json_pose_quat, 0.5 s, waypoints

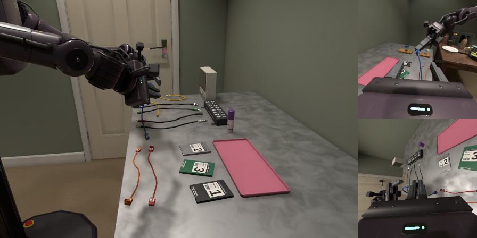R 521 -297 233, 65 59 -47, -3 -60 -80, 5. L 521 -173 237, 2 -99 -14, -100 -2 1, 70. Camera 378 -972 432, 28 88 -38, 95 -31 -1
{"right": {"position": [0.521, -0.297, 0.233], "rotation": [0.413, -0.841, 0.168, -0.305], "gripper": 0.005}, "left": {"position": [0.521, -0.173, 0.237], "rotation": [0.459, 0.543, -0.526, 0.466], "gripper": 0.070}}

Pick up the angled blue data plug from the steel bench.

{"right": {"position": [0.522, -0.245, 0.234], "rotation": [0.484, -0.809, 0.165, -0.291], "gripper": 0.000}, "left": {"position": [0.521, -0.195, 0.233], "rotation": [0.460, 0.544, -0.525, 0.466]}}
